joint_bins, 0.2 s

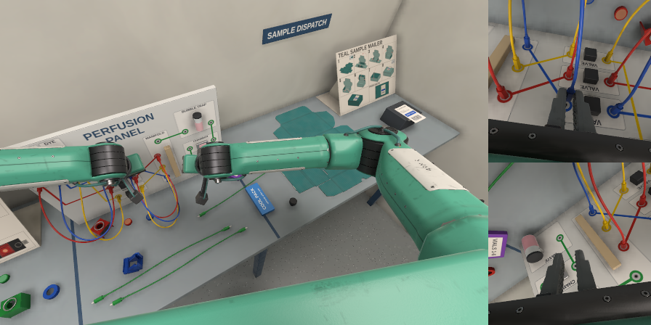R joints 65 21 -89 107 -150 68 -84, 580 65 200, 56 33 -76, -7 93 35, 16. L joints 92 48 -119 116 -136 69 -77, 590 270 196, 50 18 -85, -33 94 1, 10. Torso joints 775. Base. Camera 131 -11 760, 62 -10 -78, -17 -99 0

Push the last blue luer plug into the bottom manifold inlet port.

128 128 128 128 128 128 128 38 128 128 129 125 130 126 127 0 128 128 128 128
